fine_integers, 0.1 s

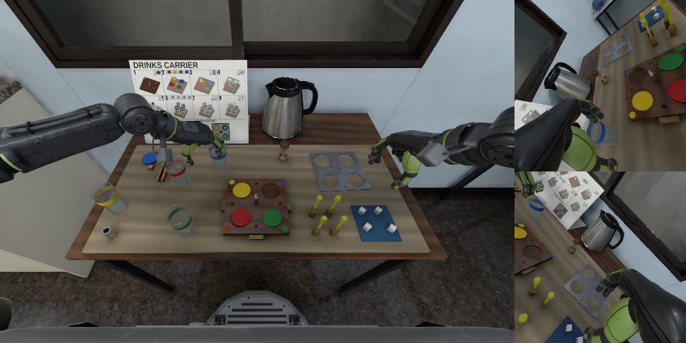R 391 -298 217, 1 0 -100, 97 25 1, 60, tips 15 9 124, 24 84 125, 6 84 125, -10 41 66, -22 39 59. L 502 153 145, 13 6 -99, -48 88 -1, 68, tips 15 -5 124, 24 -88 125, 7 -88 125, -10 -41 65, -22 -39 59. Base. Head 0 52. Camera 97 -1 588, 62 0 -78, 0 -100 0
39064,-29762,21747,19147,24837,82,5972,1484,925,12423,2399,8418,12543,591,8376,12503,-973,4076,6635,-2168,3940,5939,50203,15321,14543,-7410,29052,364,6775,1461,-544,12445,2409,-8844,12548,660,-8795,12544,-960,-4073,6456,-2154,-3923,5879,0,0,0,-8,9001

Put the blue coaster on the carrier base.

39070,-29760,21717,19153,24838,82,5971,1469,940,12424,2404,8423,12541,589,8391,12506,-973,4075,6642,-2153,3942,5949,52449,20279,14428,-9019,28929,333,6791,1467,-532,12444,2406,-8864,12547,656,-8814,12546,-960,-4076,6548,-2069,-3920,5976,6,4,1,-15,8996
